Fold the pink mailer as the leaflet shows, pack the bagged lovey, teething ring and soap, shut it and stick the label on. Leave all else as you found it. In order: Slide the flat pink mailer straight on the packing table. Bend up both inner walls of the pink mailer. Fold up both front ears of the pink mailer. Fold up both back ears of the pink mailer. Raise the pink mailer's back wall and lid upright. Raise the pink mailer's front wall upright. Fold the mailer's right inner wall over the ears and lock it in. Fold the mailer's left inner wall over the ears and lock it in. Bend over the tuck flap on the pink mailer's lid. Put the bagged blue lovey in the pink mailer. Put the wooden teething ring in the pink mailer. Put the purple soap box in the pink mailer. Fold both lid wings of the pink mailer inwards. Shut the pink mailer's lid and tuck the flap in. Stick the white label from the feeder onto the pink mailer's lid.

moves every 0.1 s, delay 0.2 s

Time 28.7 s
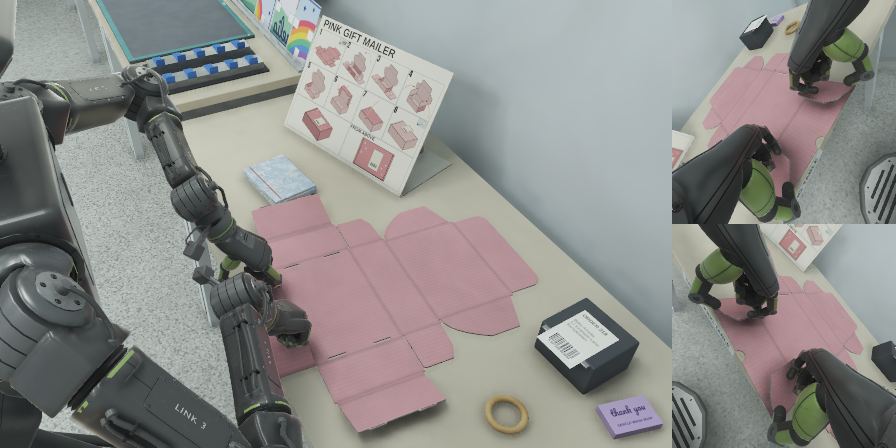C541 R470725424490599490564514575025t516519606i516575608m506544574r490540566l479539560e477675335 L456724459485599500401485503026t516481606i517424608m506456574r490460566l479461559e402656526

R499505500 L499504499i499501500
Ri500499500 L499502499
hold
hold
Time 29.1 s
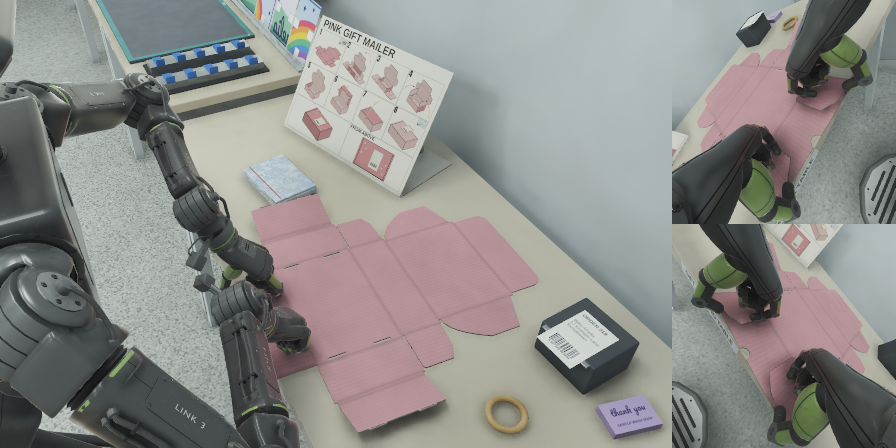C541 R470730425490599490564514575025t516519606i516575607m506544574r490540566l479539560e477676335 L457728458486599500401486503026t516481606i516425607m506456574r490460566l479461559e402659525

hold
hold
Ri500500501
R498500499
Li499499501
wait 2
R502474495 L497475503i499499502e500484507
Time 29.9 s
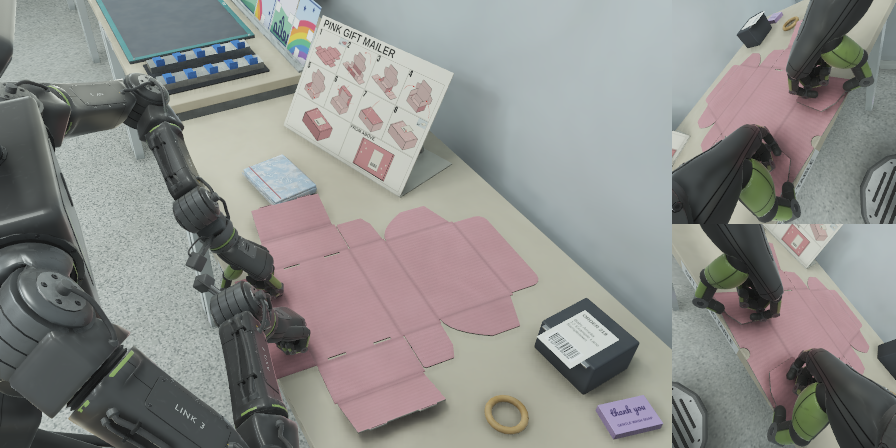C541 R470730425490599490565514575025t516519606i516575608m506544574r490540566l479539560e477676335 L457728458486599500401486503025t516481606i516426607m506456574r490460566l479461559e402659525

R506449490499501500500i500499500 L497450508e498470513
R511445492 L502443512500500500500i500501500e497465513
R517455495499503500500 L508452516500497500500i500501499e497470510
R536471496499513500500 L521470528500488500500e497479507
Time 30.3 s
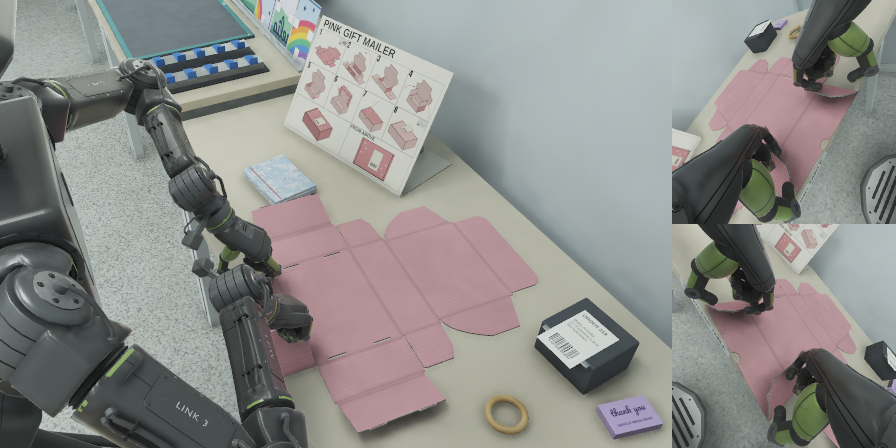C541 R472716422490599490565514574025t516519606i516574608m506544574r490540566l479539560e479671334 L456715461486599499401486503026t516481606i516425609m506456574r490460566l479461559e402653528

R554486496500523500500i500501500 L533487542500478501500
R563495496500530500500 L539496550500470501500
R565498495500534500500 L540500552501466501500
R562503493500536499500 L536505551501464501500e515502493
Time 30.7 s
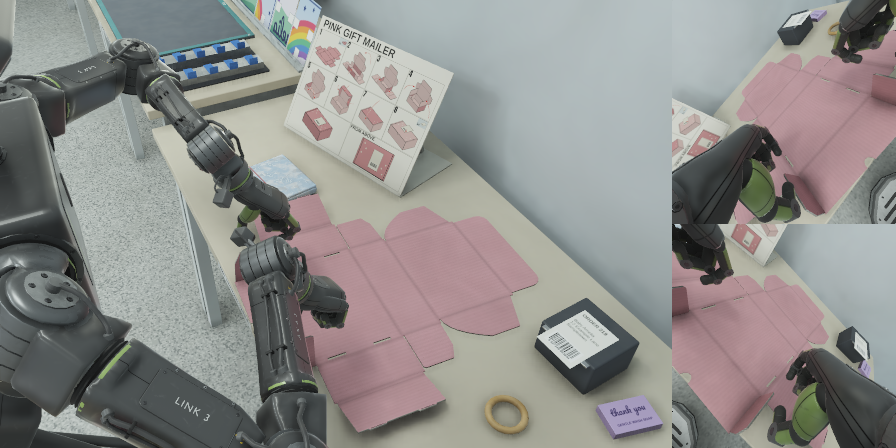C541 R490706420488599492581515556025t516519606i516574608m506544574r490540566l479539560e484664334 L467704475486599496403485479025t516481606i516426608m506456574r490460566l479461559e400644531

R558509491500537499500 L533510548501463500500e518503491
R553515492500537499500 L531516545501463499500
R550521496500535499500 L530523540501465500500
R545531502500529499500e502508534 L530533533501470500500
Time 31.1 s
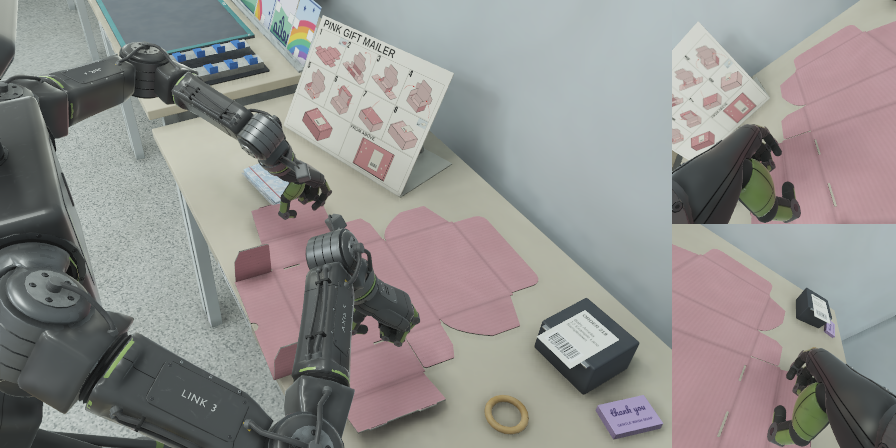C541 R517709418485599499599515505025t516519606i516575608m506544574r490540566l479539560e486664339 L484707497489599489429484432025t516481606i516426608m506456574r490460566l479461559e406644528

R538539506500523498500e500508536 L529541524501477500500
R523539505500513498500 L519541512501487500500
R508533503500505499500 L508534503
R500519501 L501519499502499499500
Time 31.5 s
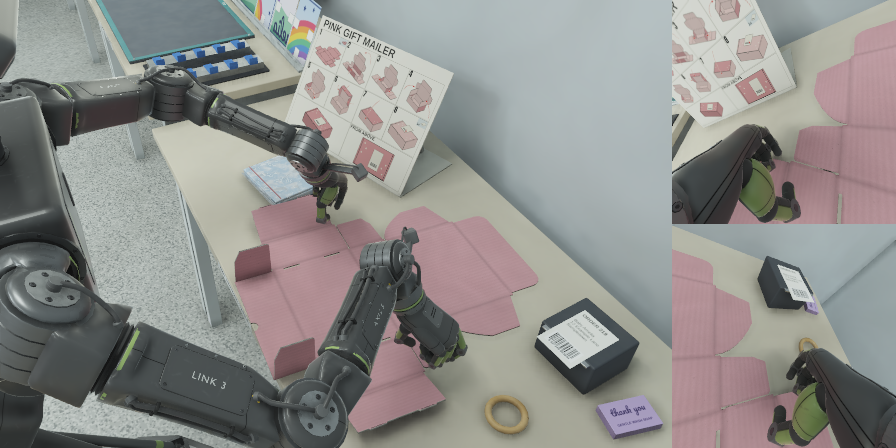C541 R536724419486599505593515466025t516519606i516575608m506544574r490540566l479539560e486668353 L497722510493599485462483409025t516481606i516426608m506456574r490460566l479461559e417652519

L499506498
R499500500
hold
R499500501 L499500500
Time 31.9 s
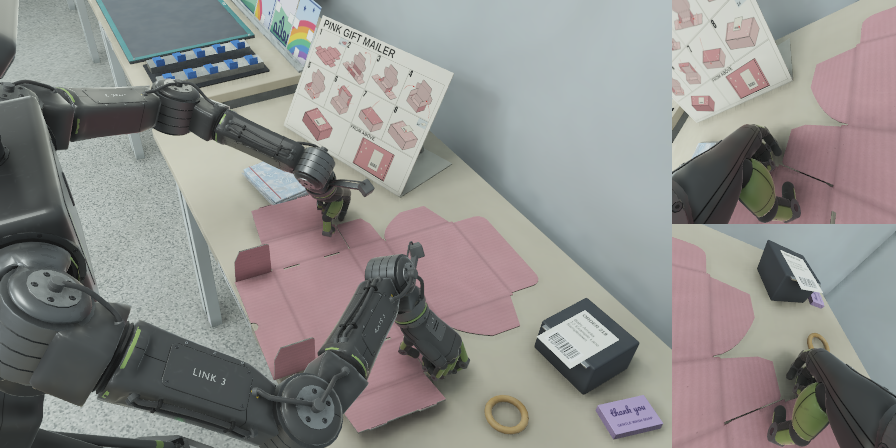C541 R537731419486599505592515464025t516519606i516575608m506544574r490540566l479539560e485671357 L499729510494599486464485408025t516481606i516426608m506456574r490460566l479461559e420656515

R494503502500501500500 L498502503500501500500
R489507504500502500500 L497504506501502499500
R490506503 L497504504
R495503502 L498502500500501500500
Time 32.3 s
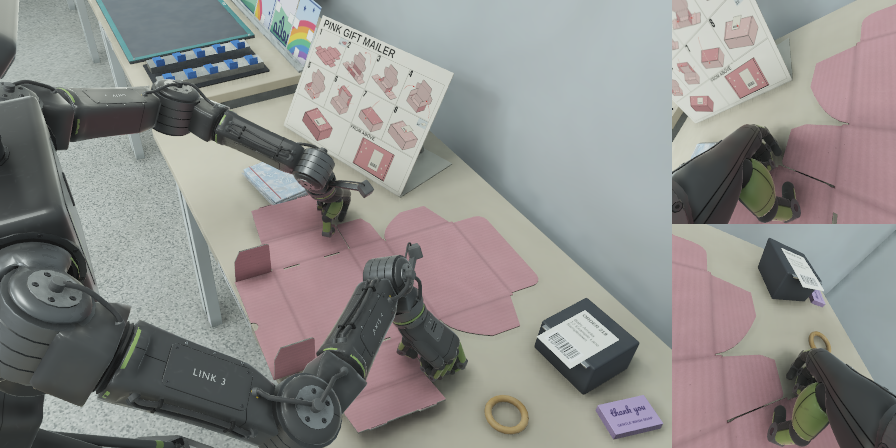C541 R535732420486599505592515463025t516519606i516575608m506544574r490540566l479539560e484671357 L498730511494599486463485408025t516481606i516426608m506456574r490460566l479461559e420657515

L499502498
R499502500500500500500 Li500499500
R499501501 L499502497
R498501503i500500501 L500502496
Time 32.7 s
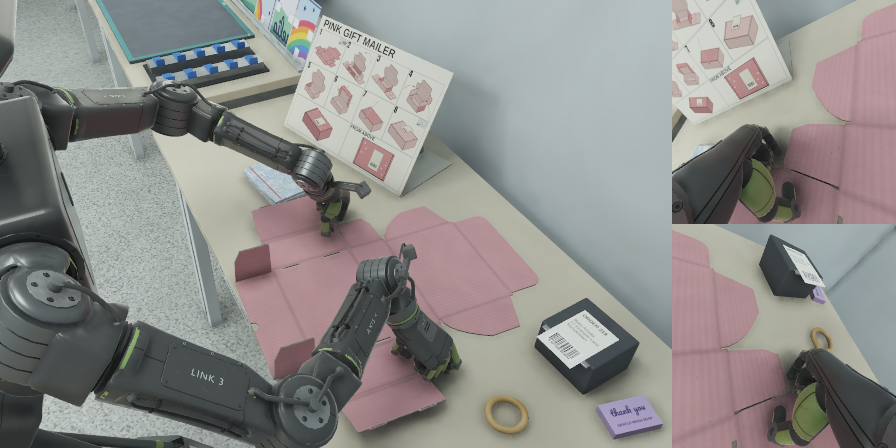C541 R534733421487599505592514462025t516519606i516575607m506544574r490540566l479539560e483673358 L498731512495599487462486409025t516481606i516426607m506456574r490460566l479461559e419657515

R497501504 L501501494
R497501504 L501501494i500500501
R497502504 L501501494
R497501503 L500501495i500500502
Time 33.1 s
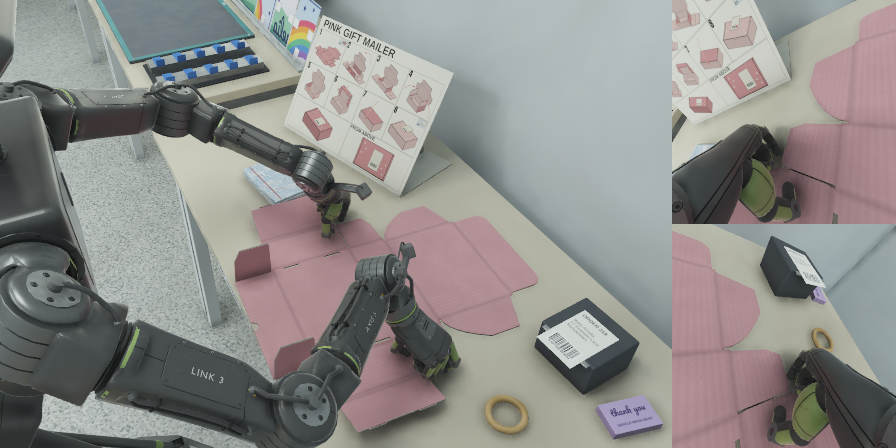C541 R534733422487599505591514462025t516519606i516575607m506544574r490540566l479539560e483673359 L499731511495599487462487409026t516481606i516425607m506456574r490460566l479461559e419657515

R497501503 L500501495
R497501503i500499501
Ri500498501 L501502495
Li500502501
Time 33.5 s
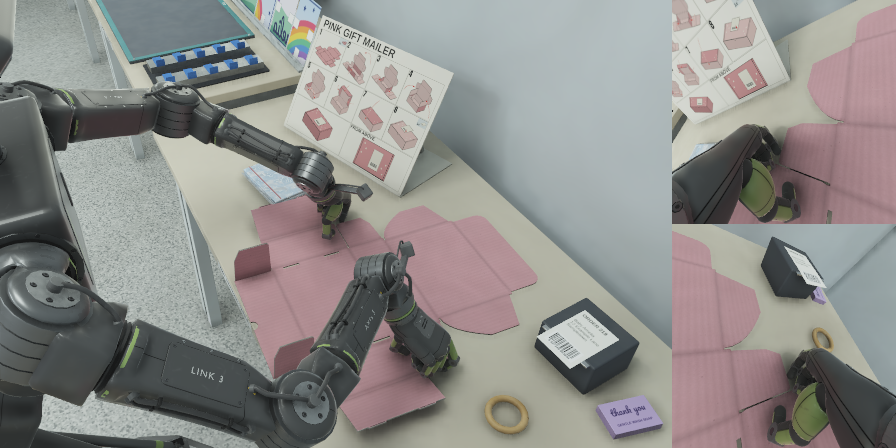C541 R533733423488599505591513462026t516519606i516576607m506544574r490540566l479539560e483673360 L499730510495599488462487408026t516481606i516424608m506456574r490460566l479461559e420658514

R498502503i500497501
L500502496
Ri500497501 Li500502501
R497501505 L501501494i500503501
R496499506i501497500 L501499493498501501500
R497496506501498502500i501496500 L502496493
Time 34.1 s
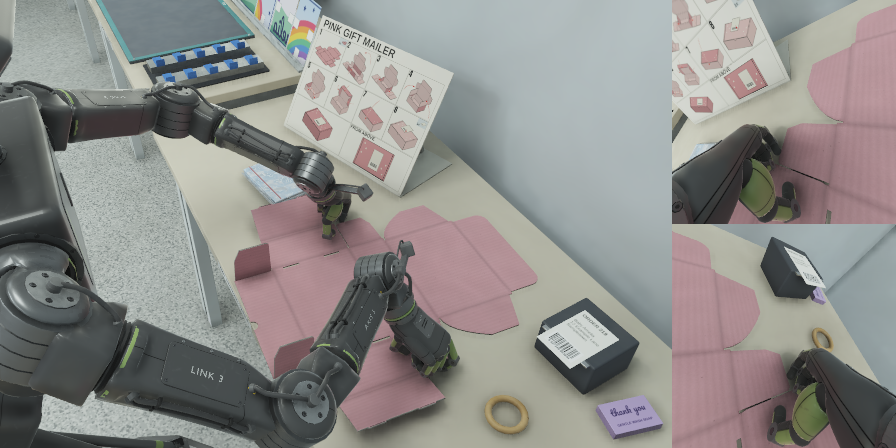C541 R533733423488599505591513461026t516519606i516576608m506544574r490540566l479539560e483673360 L499730510495599488462487408026t516481606i516424608m506456574r490460566l479461559e420658514

R497493505 L502493493498502500500i501505500
R497488504501495501500i501493499 L501489493499505499500i501506499
R496484505501491500500i501492498 L500484493499509499500i501507498
R494480506501486500500i502491497 L500481491499514500500i502508497
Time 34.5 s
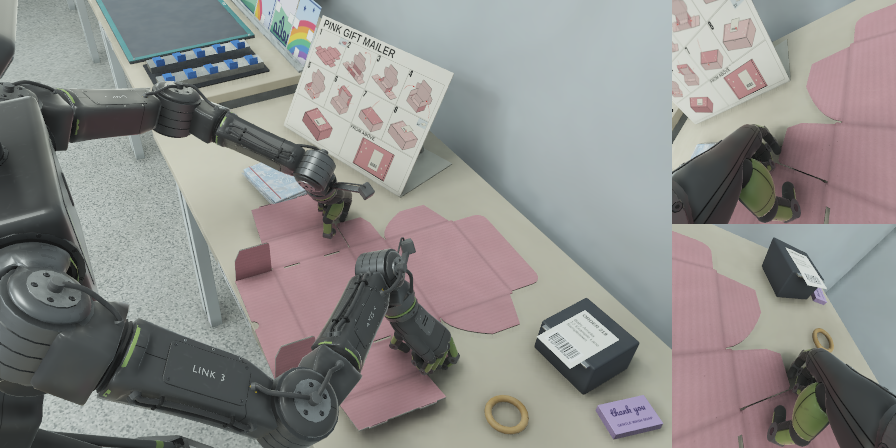C541 R533732423486599505591515462027t516519606i516578609m506544574r490540566l479539560e484672360 L499729509494599487462485409027t516481606i515422610m506456574r490460566l479461559e420657514

R493479507501481500500 L502479489499519500500i502509496
R492480510501477500500i502490496 L503480486499522499500
R491482513501476501500i502490497 L504482484499524499500i502509497
R490485516500476501500 L504485482499525500500e499489505
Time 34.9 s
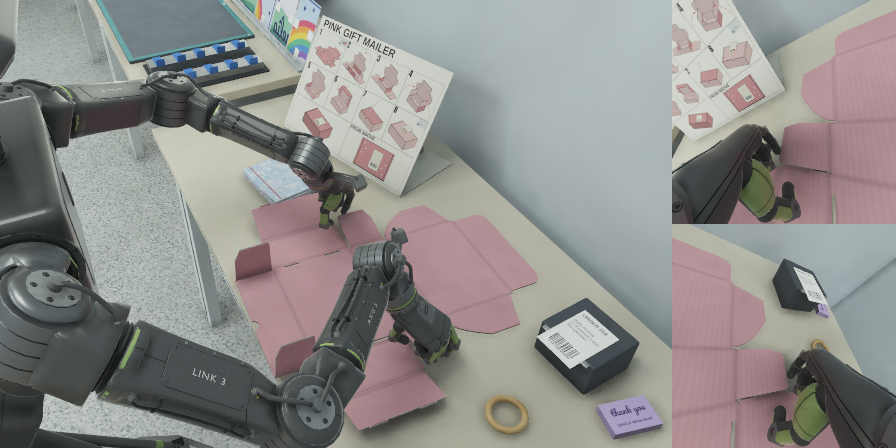C541 R532724424486599503597514478027t516519606i516578609m506544574r490540566l479539560e485670356 L499722509492599488447486416027t516481606i516423608m506456574r490460566l479461559e417653518

R490488516500476501500 L504487481499524501500i501506500
R489491517500475501500 L505491480499524501500i500504501
R489494517500476501500i500499501e504493501 L505493481499524500500i500501502
R492494517500477500500i500501501e504492503 L507494482499523500500i500498502
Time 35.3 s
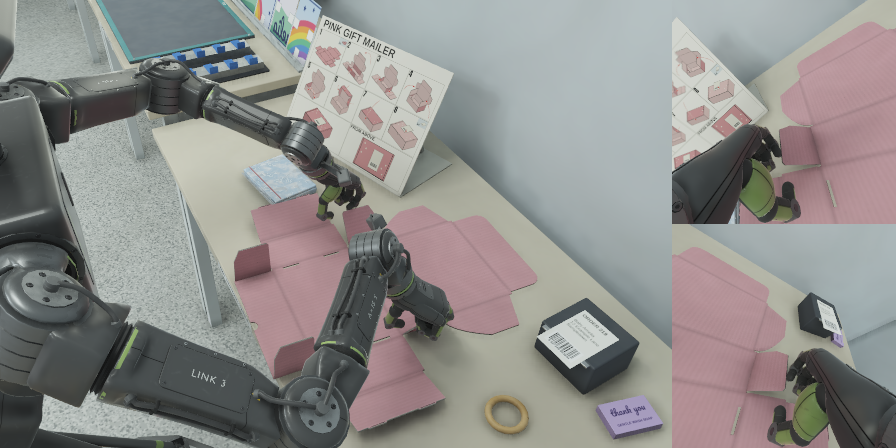C541 R530716429486599499598514512023t516519606i517570605m506544574r490540566l479539560e487666353 L501714503489599491422486439023t516481606i517430605m506456574r490460566l479461559e416648521

R493495517500477500500i499502501e503494505 L507495482499522500500i500497501
R492499517500477500500i499503501 L507499482500523499500i499497501
R493503517501478500500i499503501 L507503483500522499500i499497500
R494506517501479500500i499503501 L507506484500521499500i499497500
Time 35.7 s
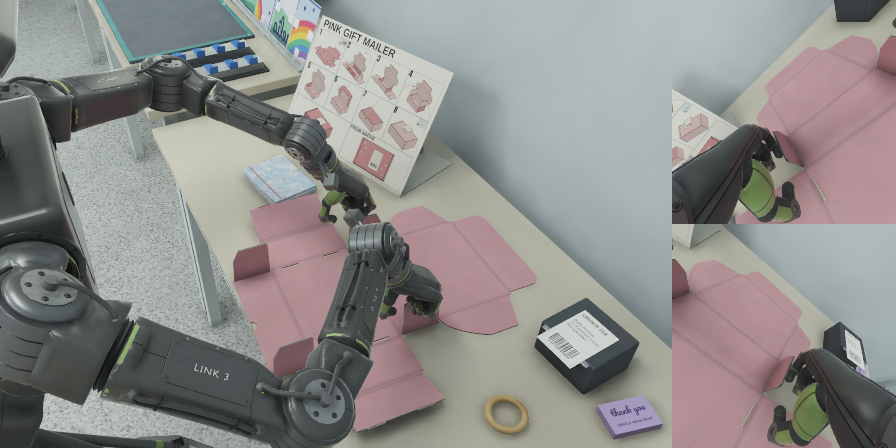C541 R527715436487599493588515545023t516519606i517570607m506544574r490540566l479539560e489664354 L504712495486599495406485470023t516481606i517430607m506456574r490460566l479461559e417647521

R495509515500481500500i500503501 L507509485500520499500
R494513514500488500500 L506513486500512500500i500498500
R494516512i500502500 L505515486
R494517509 L503517489
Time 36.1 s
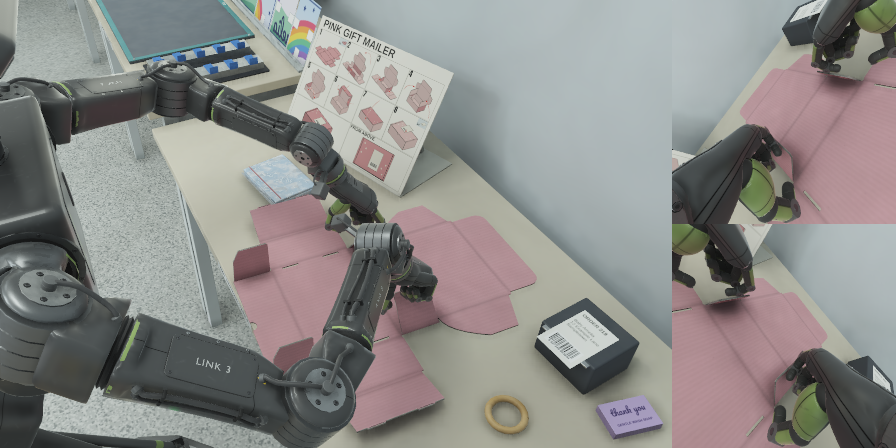C541 R524718444489599490569515571024t516519606i516573608m506544574r490540566l479539560e489664358 L507715489486599499401486502025t516481606i516426608m506456574r490460566l479461559e420649518

R496516506 L501517492500500500500
R497516504 L500516495
R498515502 L500515496
R499511501 L499510498
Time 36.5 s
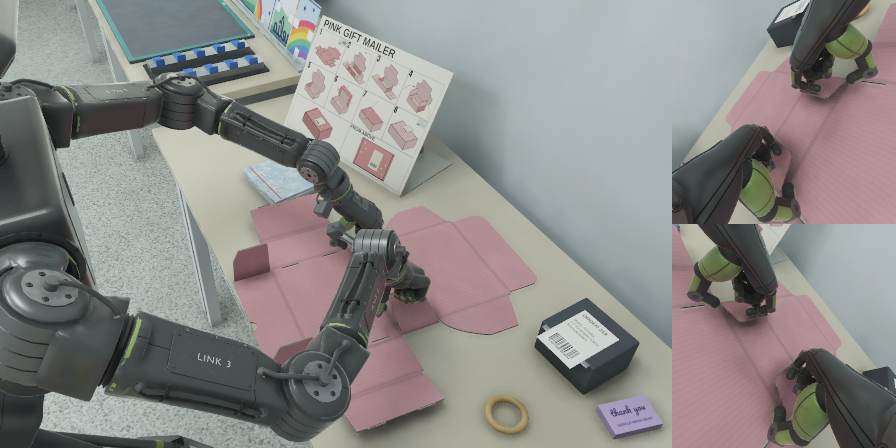C541 R522725448490599490566515573025t516519606i517575608m506544574r490540566l479539560e487667362 L509723484486599500401486505026t516481606i516425607m506456574r490460566l479461559e423653514

R499506500 L499506499
hold
hold
Li499500501
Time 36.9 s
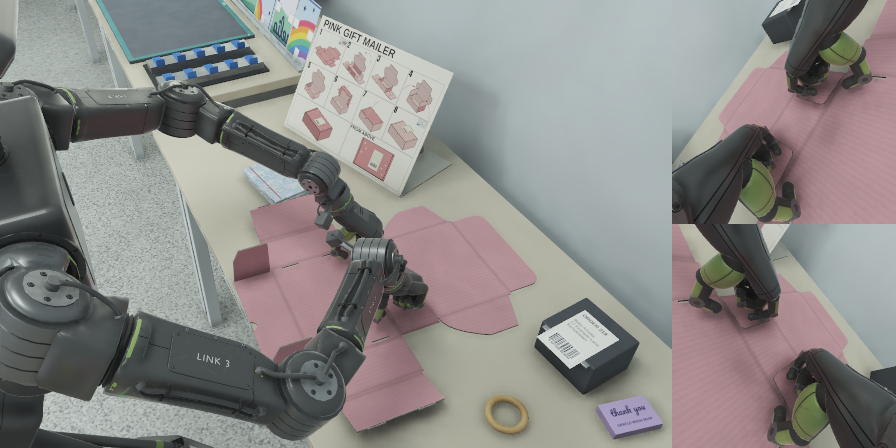C541 R522730449490599490567514573025t516519606i517574607m506544574r490540566l479539560e486669364 L510727483486599500401486505025t516481606i517426607m506456574r490460566l479461559e423656512

Li499500502
R499497499i499501501 L498498500
R500475495 L497484504e500489506
R500450491e513478488 L496468507501499501500e498480511
R496444490500499500500 L494456506
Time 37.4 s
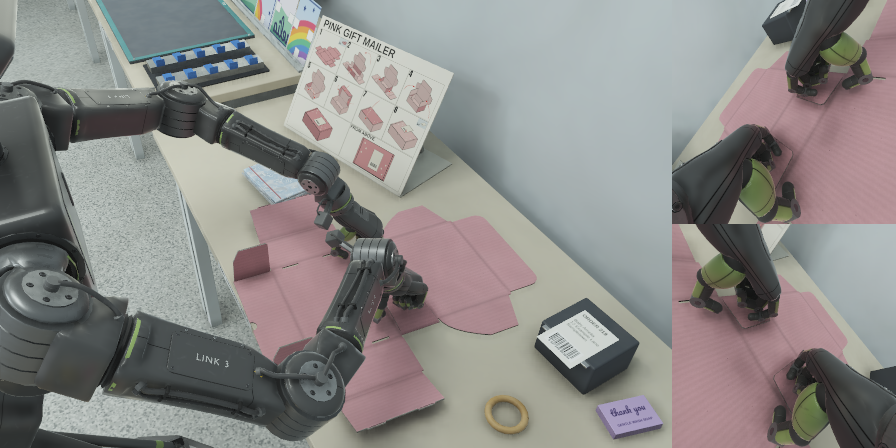C541 R522729449490599490566515573025t516519606i516575608m506544574r490540566l479539560e486669364 L509727483486599500401486505025t516481606i516426608m506456574r490460566l479461559e423656512

R489454490500497500500i500499500 L491455503i500500499
R484474496501488499500 L491461503500502500500
R480493504503476499500 L493469505500506500500
R476506511505463498500 L497478511500515500500
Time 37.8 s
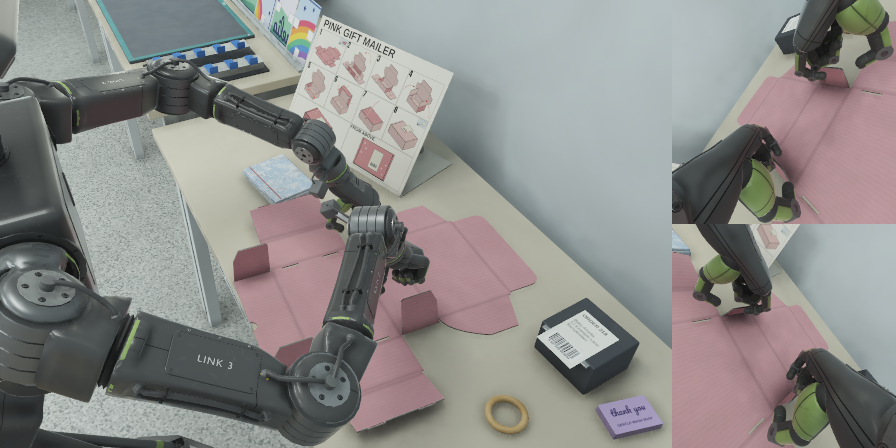C541 R520708445491599490563513576025t516519606i516575608m506544574r490540566l479539560e490661357 L507709486486599501401486504025t516481606i516426608m506456574r490460566l479461559e421647518

R475509515506457498500 L499486515500523500500
R484506511504471498500 L499493510500517500500
R494502504
R498500499
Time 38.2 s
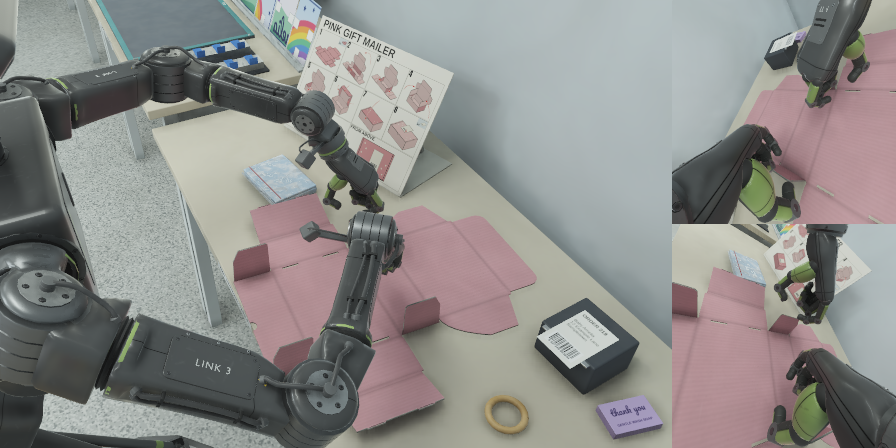C541 R511710450498600494516506599025t516519606i516574608m506544574r490540566l479539560e490662355 L506701491487599504405486528025t516481606i516426608m506456574r490460566l479461559e418643521

hold
hold
hold
hold
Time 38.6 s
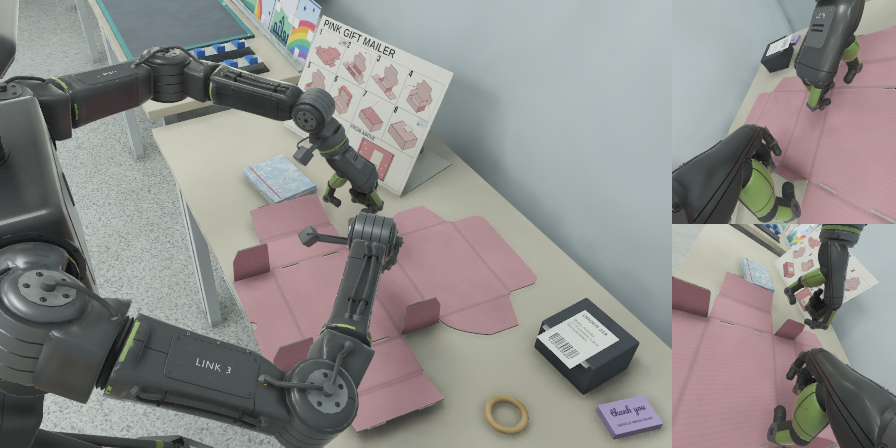C541 R510711451499600495513505599025t516519606i516574608m506544574r490540566l479539560e489662356 L506701491487599504406486530025t516481606i516426608m506456574r490460566l479461559e418643522

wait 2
Lt500500502i500499502m500500501
L498499499t502504508i500493510m499500511r500501505l500501501
Lt502513515i501481516m498486534r499498527l501503515
L499499499t499524515i503476513m498463546r497473550l499491537
Lt500526508i504482506m499443536r497445548l495458545
Lt499517501i504493501m500459515r498438524l491439527
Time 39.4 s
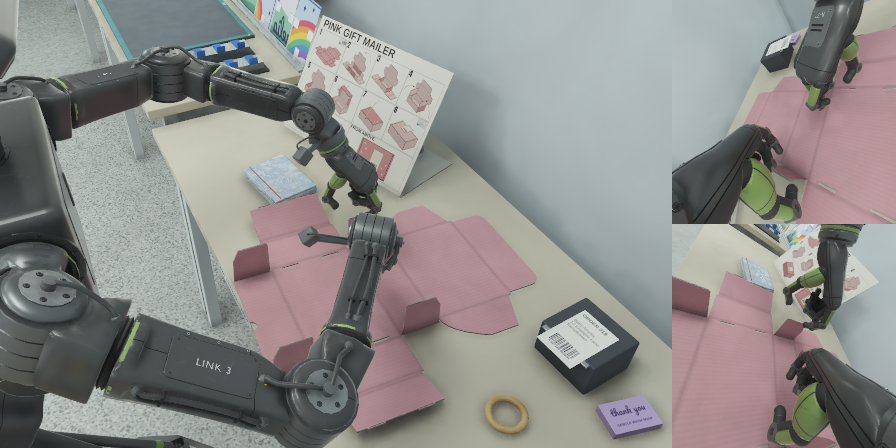C541 R510711451499600495513505599025t516519606i516574608m506544574r490540566l479539560e489662356 L505701491486599504406486530037t518486615i516415620m505455591r490462576l480463564e417643522

Lt498507499i502496499m500477501l494449504
Lm500489499r500483497l499478495
Ll500490495
hold
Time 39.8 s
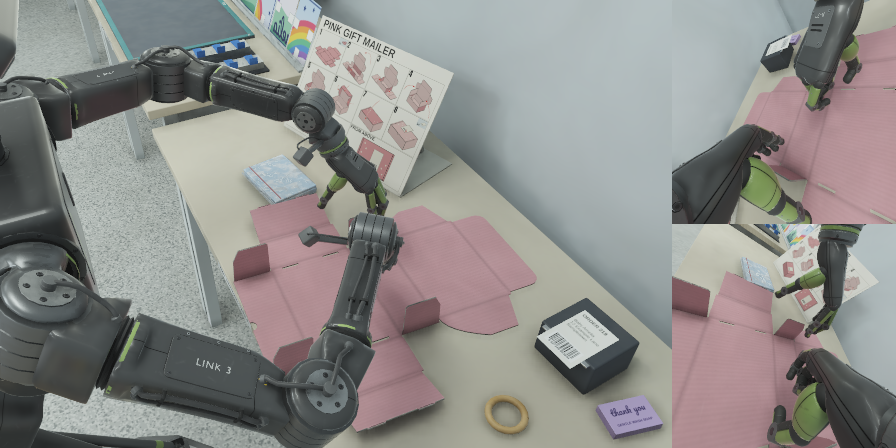C541 R510711451499600495513505599025t516519606i516574608m506544574r490540566l479539560e489662356 L505701491486599504406486530096t517512623i521398626m504401626r487398623l472405607e418643522

Rt500498504i500503505m500499504r500500501
Rt501491513i500513514m499505523r500499514l501498505
Rt501480517i501524516m498528544r498511539l501500525
Rt497473511i504525508m498552542r497546552l497524545
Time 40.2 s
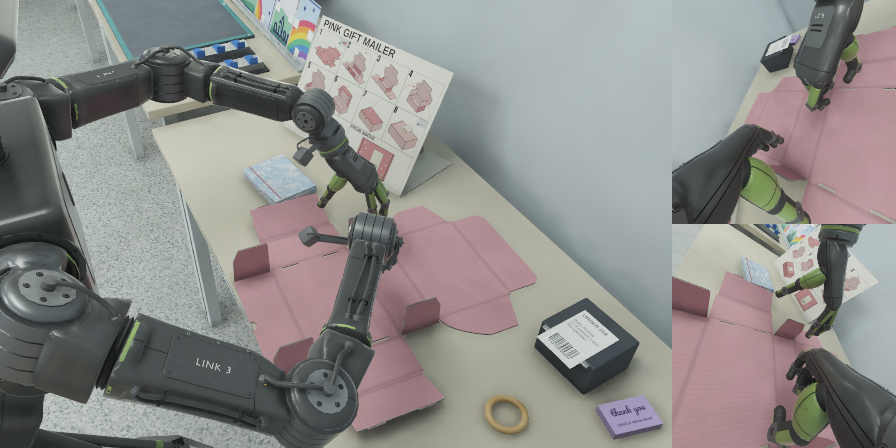C541 R510711451499600495513505599026t516519607i516575610m506544575r490540566l479539560e489662356 L505701491486599504406486530096t515512623i521396625m504394626r487393621l472396602e418643522

Rt499480504i505515501m499550524r497561537l491558537
Rt499490500m500531507r500547514l493558516
Rt500496499m500516500r501524500l496539496
Rr500511498l500515494
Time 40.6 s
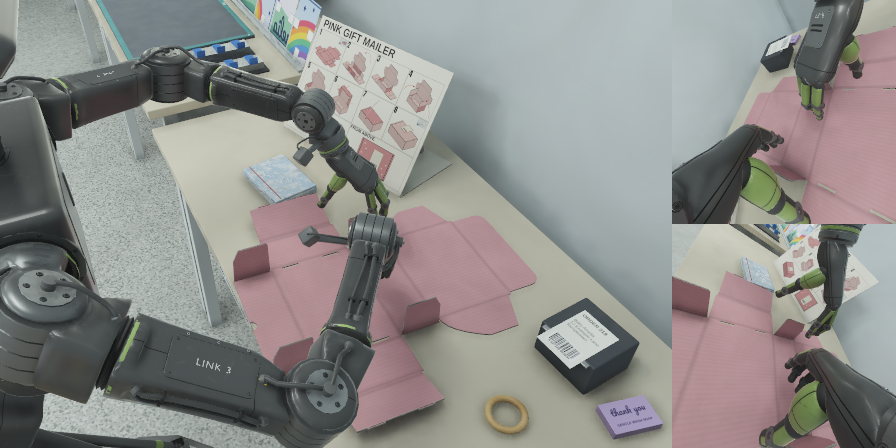C541 R510711451499600495513505599091t515492624i519604624m504590625r487580622l475565607e489662356 L505701491486599504406486530096t515512623i521396625m504394626r487393621l472396602e418643522

Rl500506497
Rt500504501i500497501m500498500r500499499l501498501 Lt500498501i500502501m500502500r501504500l500501501
R492500501501498500500t500516501i500484501m500488500r500488500l500490505 L499499501501509498500t500489501i500511500m500512499r501513500l501509504
R483502502501497500500m500488500r500487500l500491504 L498498503502521494500t500488501m500511500r500513500
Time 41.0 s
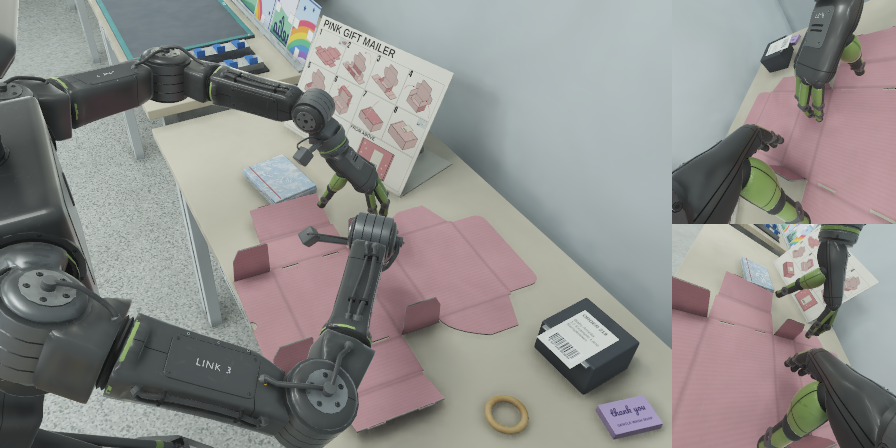C541 R510711451499600495513505599096t515488623i521606624m504606625r487606621l472603603e489662356 L505701491486599504406486530096t515512623i521396625m504394626r487393621l472396602e418643522

R477504502501496500500t500505500m500488500r500494500l500496502 L498497505502527492500t500488500i500510499m500512500r500513500l500511505
R475505503502496500500t499503500m500495500r500495500l500497501 L498498505503528492500t500493500i500511500m500512500r500513500l500513502e497504501
R478508503502496500500m500497500 L499499507504532491500i500513500m500512500r500513500l500513501e499505499
R481511502501496500500t500503500 L501498508504537489500t500496498i500513500m500512500r500512500l500510500
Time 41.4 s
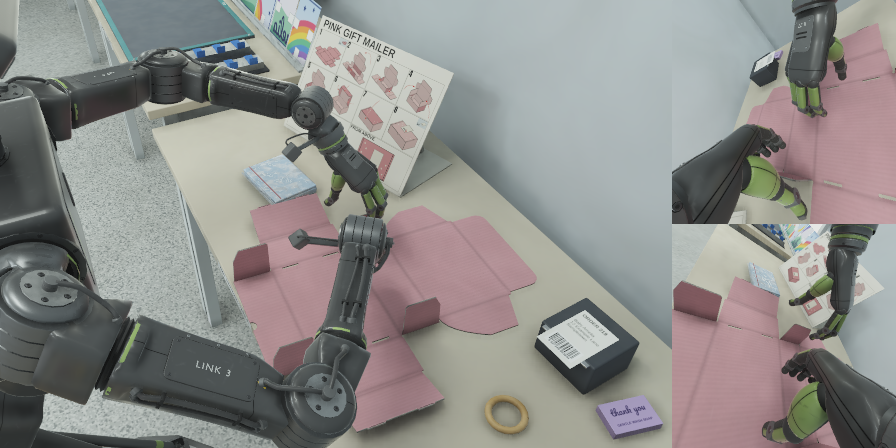C541 R504712452499600496509504600074t516502624i521590625m504593625r487593621l472592608e489664355 L506701492495599509416491553078t515500626i521409625m504406625r488408621l473408608e416645522

R487515501m500499500 L504499509503535490500t500489500i500512500m500512500r500512500l499510500
R495517500 L506500508503529492500t500487500i500511500m500512500r500511500l500509500
R499521499 L508504507503520494500t500488500i500505500m500510500r500505500l500503500
R499523499e496507502 L509510506502511497500t500489500i500504500m500505500r500503500l500502500
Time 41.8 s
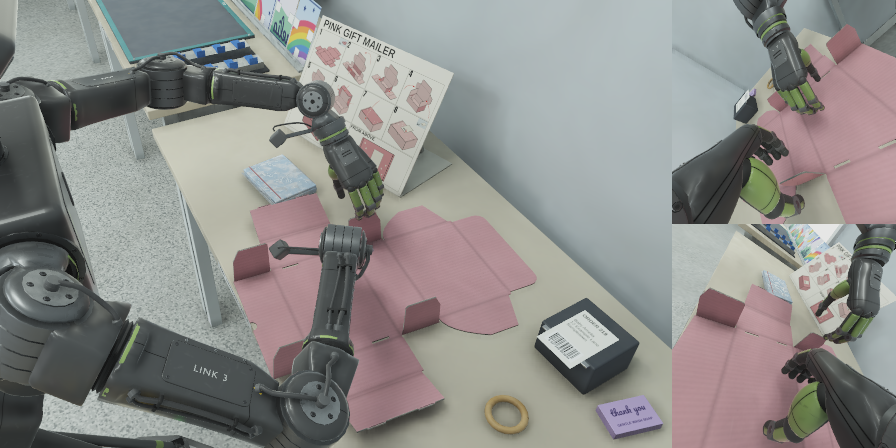C541 R496717453499600498504502600071t515504624i521589625m504590625r488590621l472591608e487667355 L507700496515598511451498587053t515492624i521425625m504422625r488425621l472424610e416648521

R499517499 L506509503t500499500i500501500m500501500
L502503500500501499500t500491498i500508499m500504499
Lt500495500i501501500m500501500r500501500
hold
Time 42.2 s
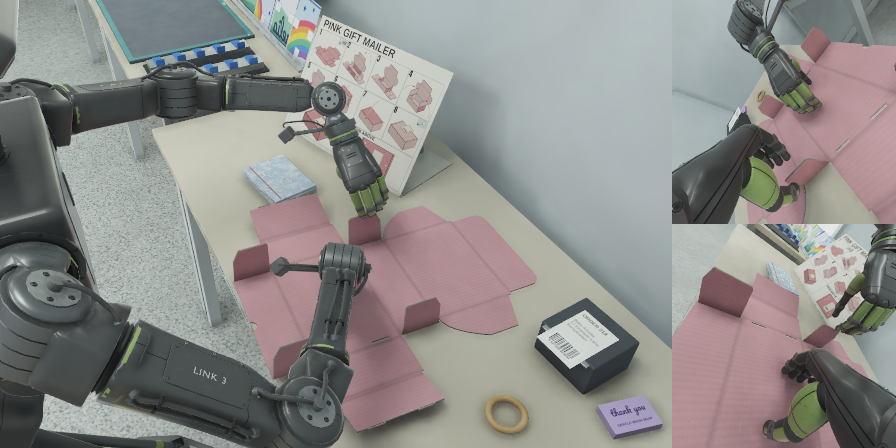C541 R496726453499600498504502600070t515505624i521589625m504590625r488590621l472591608e485670355 L511704499523597510469498595033t515479624i520432625m504431625r488431621l472429610e421650517

R499499500 Lt500495500i500501500m500501500
Lt499500500i500499500m500499500
Lt500501500m500499500
L500498499m500499500
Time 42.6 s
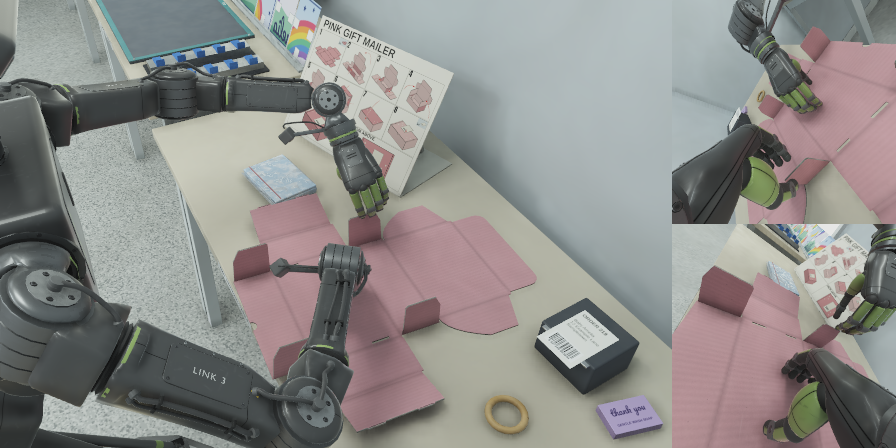C541 R496726453499600498504502600070t515505624i521589625m504590625r488590621l472591608e485670355 L511704499524597509470498595025t515473624i521434625m504433625r488432621l472430610e421650517

hold
hold
hold
R499501499
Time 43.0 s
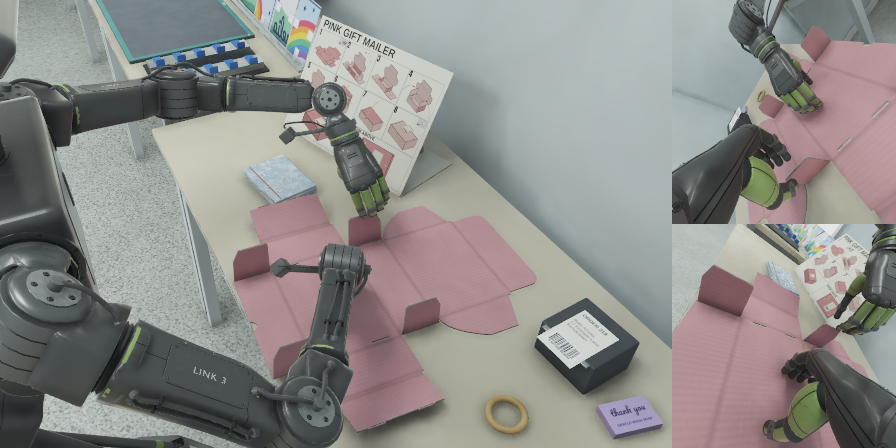C541 R496726453499600498504502600070t515505624i521589625m504590625r488590621l472591608e485671355 L512704499524597509470498595027t515474624i521433625m504432625r488432621l472430610e421650516

R499504499
R499506499
R500506499
R500506499
R499508498
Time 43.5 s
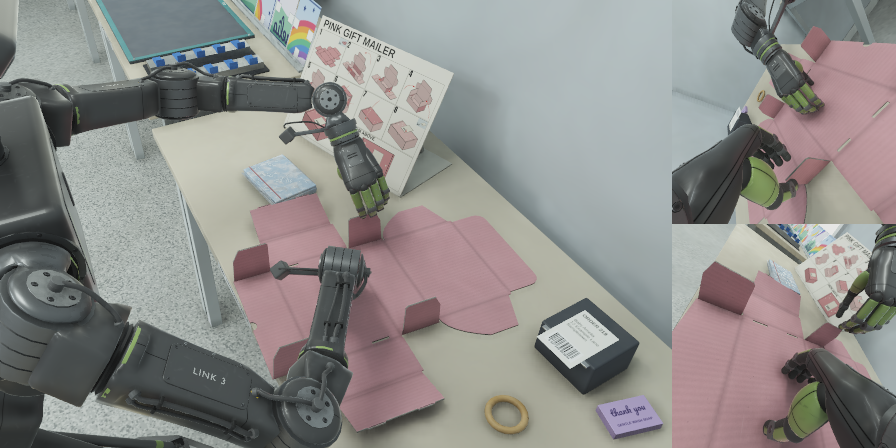C541 R496728453499600498504502600070t515505624i521589625m504589625r488590621l472591608e484671355 L512704499524597509470498595027t515474624i521433625m504432625r488432621l472430610e421650516

R499510498
R499512497m500502501 L500499500
R499512497m500503501
hold
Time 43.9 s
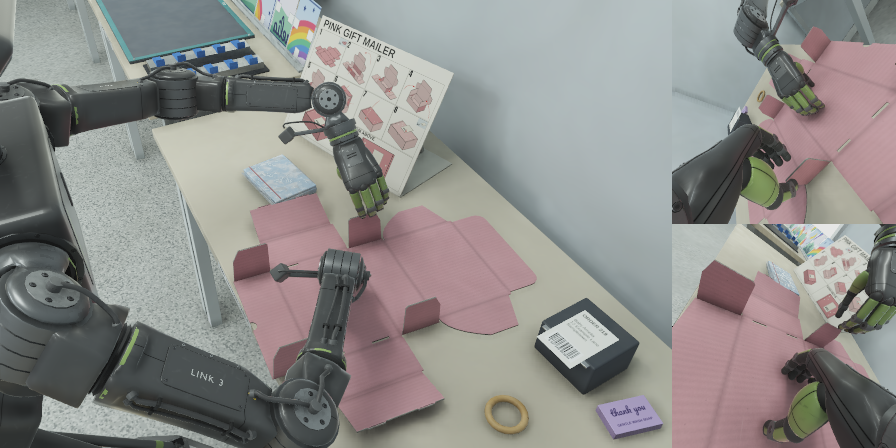C541 R496728454499600500504500600069t515504624i521588625m504587624r488590621l472591608e484672356 L511703499524597510470498595027t515474624i521433625m504432625r488432621l472430610e421650516

Rm500504502
Ri500502501m499505502
Ri500503501 Lt500498500i500502500m500502500r500502500l500503500
R499514496m499506502 L502504500t500496500m500501500
Rt499502501i500504500m499507501 L504511500t499500500i500501500r500501500
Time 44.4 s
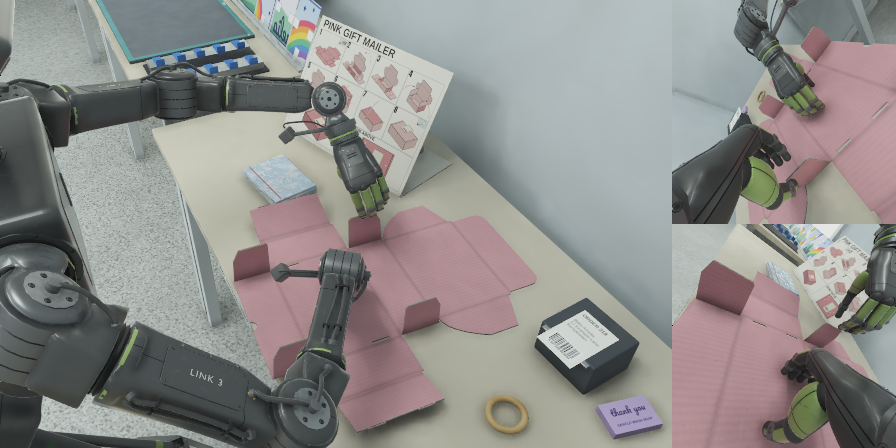C541 R496728454499600500504500600069t515503624i521587625m504587625r488590621l472591608e484672356 L511703499524597509470498595027t515474624i521433625m504432625r488432621l472430610e422650516

L505515500t500495499i500502500m500501500
Rm499508501 L505516501t500500501i500500501
Rt499502500i500505499 L504514502t500496500i500502500
Rt499501500i500503500m500503501 L503513501t500502500i500499500
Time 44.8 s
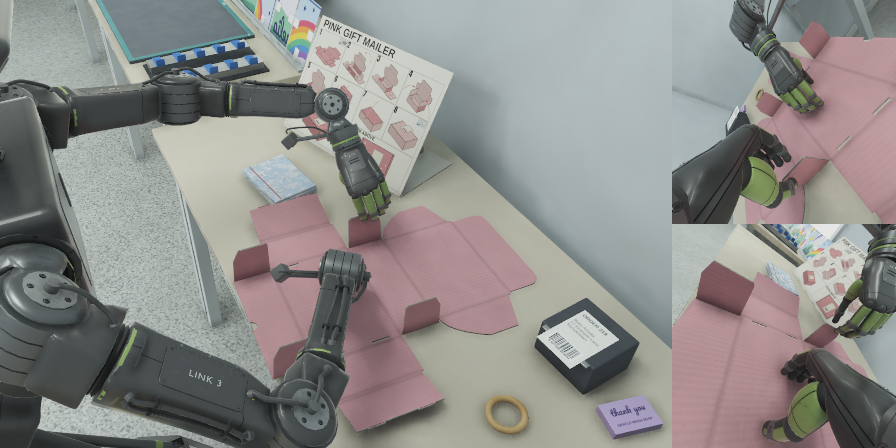C541 R496728454499600501504499600069t515504625i521587626m504588625r488590621l472591608e484672356 L513707498524597509470498595022t515471624i521435625m504434625r488434621l472432610e424652513

Rt500506500i500499500m500500501 L501508501t500502500
Rt500511500i500494500m500499500 L500503500i500499500
Ri500494500
Rt500511500
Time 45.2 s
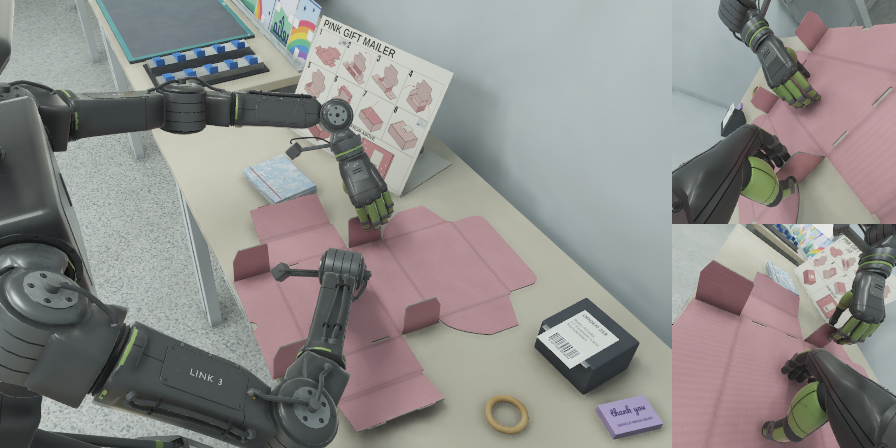C541 R496728454499600500504500600071t516502625i521590626m504587625r488590621l472591608e484672356 L514713499524597509470498595022t515471624i521435625m504434625r488434621l472432610e426654510

Rt500509500i500495500
Rt500506500i500497500m500501501
Rt500504500i500498500m500502501 Lt500495500i500505500m500505500r500504500l500506500
Rt500503500
R498515494t500502501 Lt500495500i500506500m500505500r500504500l501507500
Ri500499501 Lt500495500i500506500m500505500r500504500l501506500
